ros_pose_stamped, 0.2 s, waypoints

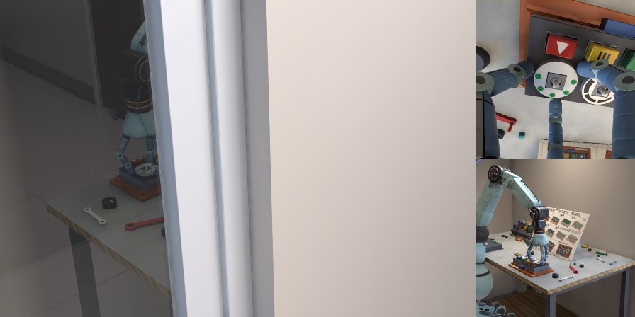R 129 -416 60, -1 1 -100, 32 95 0, 58, tips 0 -37 146, 32 18 147, -32 18 147. Base. Camera 1582 -1351 905, -69 58 -44, 66 75 -4
pose: {position: {x: 0.1291, y: -0.4159, z: 0.0596}, orientation: {x: -0.160, y: -0.987, z: -0.003, w: 0.006}}
gripper: {position: 0.0580}
thumb: {thumb_x: 0.0000, thumb_y: -0.0371, thumb_z: 0.1465}
index: {index_x: 0.0320, index_y: 0.0182, index_z: 0.1466}
middle: {middle_x: -0.0321, middle_y: 0.0185, middle_z: 0.1466}
base: {forward: 0.0000, left: 0.0000, turn_left: 0.000}

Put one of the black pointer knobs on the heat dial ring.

pose: {position: {x: 0.1291, y: -0.4159, z: 0.0696}, orientation: {x: -0.160, y: -0.987, z: -0.003, w: 0.006}}
gripper: {position: 0.0583}
index: {index_x: 0.0329, index_y: 0.0185, index_z: 0.1465}
middle: {middle_x: -0.0324, middle_y: 0.0182, middle_z: 0.1465}
base: {forward: 0.0000, left: -0.0001, turn_left: 0.000}
